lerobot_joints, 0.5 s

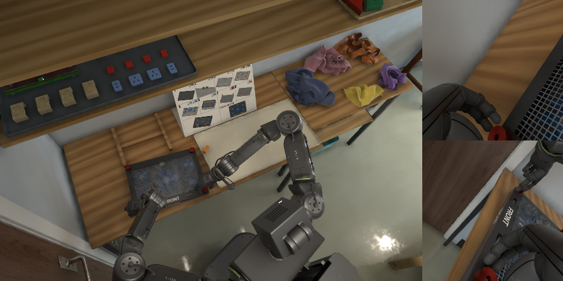R joints 112 39 -129 124 68 -27 34, 426 -52 55, -1 -1 -100, 47 88 -1, 35, tips 13 16 104, 20 63 105, 5 63 105, -9 34 55, -18 33 50. L joints 106 37 -124 102 62 -77 117, 564 223 56, 0 -1 -100, -70 -71 1, 35, tips 13 -15 105, 20 -63 105, 5 -63 105, -8 -34 56, -18 -33 50. Torso joints 603. Base. Camera 126 281 1362, 31 -35 -88, -70 -71 4
{"right_j1.pos": 111.6, "right_j2.pos": 38.6, "right_j3.pos": -129.0, "right_j4.pos": 123.6, "right_j5.pos": 68.5, "right_j6.pos": -26.9, "right_j7.pos": 34.1, "right_grip.pos": 43, "right_thumb_x.pos": 12.6, "right_thumb_y.pos": 15.6, "right_thumb_z.pos": 104.0, "right_index_x.pos": 20.1, "right_index_y.pos": 62.8, "right_index_z.pos": 105.2, "right_middle_x.pos": 5.1, "right_middle_y.pos": 63.0, "right_middle_z.pos": 104.8, "right_ring_x.pos": -8.7, "right_ring_y.pos": 34.2, "right_ring_z.pos": 55.0, "right_little_x.pos": -18.2, "right_little_y.pos": 33.1, "right_little_z.pos": 50.1, "left_j1.pos": 106.1, "left_j2.pos": 37.3, "left_j3.pos": -124.2, "left_j4.pos": 102.3, "left_j5.pos": 61.7, "left_j6.pos": -76.9, "left_j7.pos": 117.4, "left_grip.pos": 44, "left_thumb_x.pos": 12.6, "left_thumb_y.pos": -15.0, "left_thumb_z.pos": 104.6, "left_index_x.pos": 20.1, "left_index_y.pos": -62.7, "left_index_z.pos": 105.0, "left_middle_x.pos": 4.9, "left_middle_y.pos": -63.2, "left_middle_z.pos": 105.2, "left_ring_x.pos": -8.1, "left_ring_y.pos": -33.8, "left_ring_z.pos": 55.6, "left_little_x.pos": -17.5, "left_little_y.pos": -33.0, "left_little_z.pos": 50.2, "t1.pos": 602.6, "forward.pos": 0.0, "left.pos": 0.0, "turn_left.pos": 0.0}

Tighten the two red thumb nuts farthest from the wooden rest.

{"right_j1.pos": 112.2, "right_j2.pos": 38.4, "right_j3.pos": -130.0, "right_j4.pos": 122.4, "right_j5.pos": 73.7, "right_j6.pos": -24.1, "right_j7.pos": 27.0, "right_grip.pos": 43, "right_thumb_x.pos": 12.7, "right_thumb_y.pos": 15.5, "right_thumb_z.pos": 104.0, "right_index_x.pos": 20.1, "right_index_y.pos": 62.5, "right_index_z.pos": 105.2, "right_middle_x.pos": 5.1, "right_middle_y.pos": 63.1, "right_middle_z.pos": 104.8, "right_ring_x.pos": -8.8, "right_ring_y.pos": 34.4, "right_ring_z.pos": 54.9, "right_little_x.pos": -17.9, "right_little_y.pos": 33.3, "right_little_z.pos": 50.1, "left_j1.pos": 107.2, "left_j2.pos": 34.8, "left_j3.pos": -126.0, "left_j4.pos": 100.6, "left_j5.pos": 64.8, "left_j6.pos": -78.7, "left_j7.pos": 120.9, "left_grip.pos": 44, "left_thumb_x.pos": 12.9, "left_thumb_y.pos": -15.7, "left_thumb_z.pos": 103.8, "left_index_x.pos": 20.1, "left_index_y.pos": -62.1, "left_index_z.pos": 105.0, "left_middle_x.pos": 4.9, "left_middle_y.pos": -63.2, "left_middle_z.pos": 105.2, "left_ring_x.pos": -8.1, "left_ring_y.pos": -33.6, "left_ring_z.pos": 55.6, "left_little_x.pos": -17.3, "left_little_y.pos": -33.0, "left_little_z.pos": 50.4, "t1.pos": 602.9, "forward.pos": 0.0, "left.pos": 0.0, "turn_left.pos": 0.0}
